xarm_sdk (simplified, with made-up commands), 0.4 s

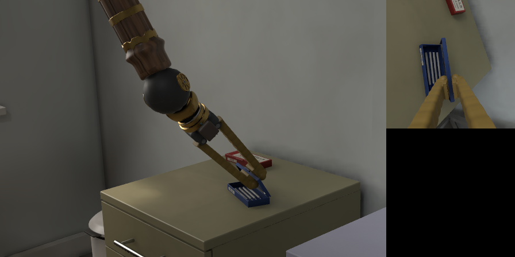R 987 6 64, 52 44 -73, 68 30 67, 3. Camera 1046 -1407 555, -13 96 -25, 99 12 -5
arm.set_servo_cartesian([987.3, 5.7, 64.2, 137.7, -8.4, 121.6])
arm.set_gripper_position(19)

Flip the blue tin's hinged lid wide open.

arm.set_servo_cartesian([997.4, 10.0, 69.5, 150.0, -8.5, 119.7])
arm.set_gripper_position(3)
